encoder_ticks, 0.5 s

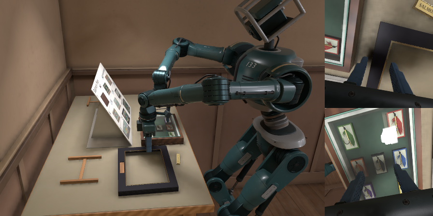R joints 99 22 -109 91 -81 74 -23, 474 -67 62, 0 0 -100, 100 -1 0, 60. L joints 98 19 -117 74 -75 70 -129, 543 115 32, -1 1 -100, -2 100 1, 46. Torso joints 351. Base. Camera 619 1137 648, -12 -91 -40, -99 12 2
3179,2296,808,3087,1125,2893,1788,60,3166,2270,718,2886,1196,2845,576,46,351,0,0,2048

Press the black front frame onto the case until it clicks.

3179,2296,807,3086,1125,2893,1788,60,3157,2269,716,2884,1190,2835,579,46,351,0,0,2048
